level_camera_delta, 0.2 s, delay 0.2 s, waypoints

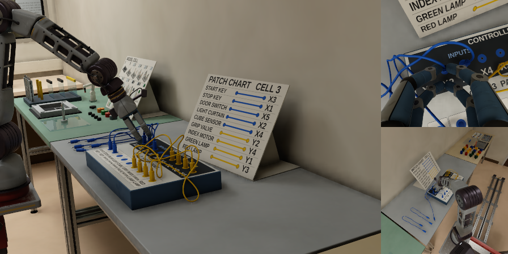R -184 415 1639, 45 89 8, 18 -1 -98, 5, tips 19 -10 147, 18 11 147, -18 7 147, -18 -7 147. Base. Camera 510, -1 23 97, 100 6 0

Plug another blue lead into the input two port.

R500500500500500500495t500516493i500479490m500482490r500518490 B500501500
